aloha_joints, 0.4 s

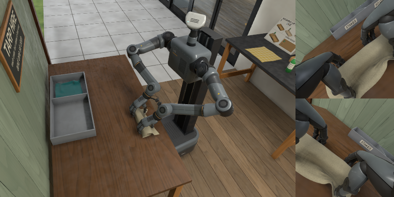R joints 74 28 -97 110 31 -81 118, 487 83 20, 2 5 -100, 100 -10 2, 78, tips 16 0 124, 28 94 125, 6 94 125, -17 94 121. L joints 29 82 -61 126 31 -40 63, 508 225 19, -1 -6 -100, -97 23 0, 80, tips 17 2 124, 28 -94 125, 6 -94 125, -17 -95 121. Torso joints 624. Base. Camera 992 957 1129, -40 -61 -69, -87 49 7
[0.504, 1.424, -1.070, 2.196, 0.535, -0.706, 1.107, 0.83, 0.017, 0.002, 0.124, 0.028, -0.094, 0.125, 0.006, -0.094, 0.125, -0.017, -0.095, 0.121, 1.284, 0.494, -1.694, 1.920, 0.536, -1.422, 2.052, 0.81, 0.016, 0.000, 0.124, 0.028, 0.094, 0.125, 0.006, 0.094, 0.125, -0.017, 0.094, 0.121, 0.624, 0.000, 0.000, 0.000]

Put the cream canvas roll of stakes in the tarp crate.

[0.504, 1.424, -1.070, 2.196, 0.536, -0.706, 1.107, 0.71, 0.017, -0.003, 0.124, 0.028, -0.088, 0.125, 0.006, -0.086, 0.125, -0.017, -0.087, 0.121, 1.284, 0.495, -1.693, 1.921, 0.537, -1.422, 2.052, 0.66, 0.016, 0.008, 0.123, 0.028, 0.088, 0.125, 0.006, 0.086, 0.125, -0.017, 0.088, 0.121, 0.624, 0.000, 0.000, 0.000]
